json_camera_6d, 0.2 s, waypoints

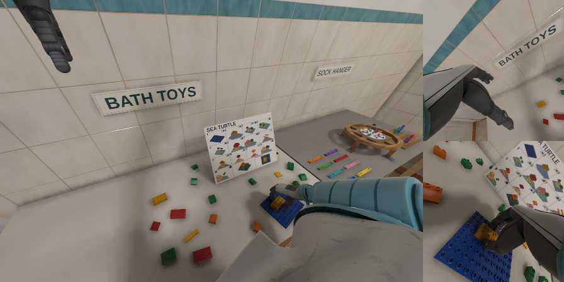R 303 275 637, 0 78 63, -61 -49 62, 25, tips 15 27 124, 24 67 125, 6 67 124. L -246 -136 231, 0 79 62, 63 48 -61, 96, tips 15 12 123, 21 -106 124, 4 -106 125. Base. Camera 634, 0 -79 -61
{"right": {"position": [0.303, 0.275, 0.637], "rotation": [-0.790, 0.383, -0.479, -0.614, -0.495, 0.616], "gripper": 0.025, "thumb": [0.015, 0.027, 0.124], "index": [0.024, 0.067, 0.125], "middle": [0.006, 0.067, 0.124]}, "left": {"position": [-0.246, -0.136, 0.231], "rotation": [0.775, -0.390, 0.497, 0.632, 0.478, -0.610], "gripper": 0.096, "thumb": [0.015, 0.012, 0.123], "index": [0.021, -0.106, 0.124], "middle": [0.004, -0.106, 0.125]}, "base": [0.000, 0.000, 0.000]}

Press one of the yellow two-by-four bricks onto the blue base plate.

{"right": {"position": [0.303, 0.285, 0.644], "rotation": [-0.790, 0.377, -0.482, -0.612, -0.488, 0.622], "gripper": 0.010, "thumb": [0.019, 0.060, 0.111], "index": [0.021, 0.052, 0.120], "middle": [0.005, 0.053, 0.118]}, "left": {"position": [-0.245, -0.137, 0.233], "rotation": [0.775, -0.389, 0.499, 0.632, 0.477, -0.611], "gripper": 0.096, "thumb": [0.015, 0.012, 0.123], "index": [0.021, -0.106, 0.124], "middle": [0.004, -0.106, 0.125]}, "base": [0.000, 0.000, 0.000]}
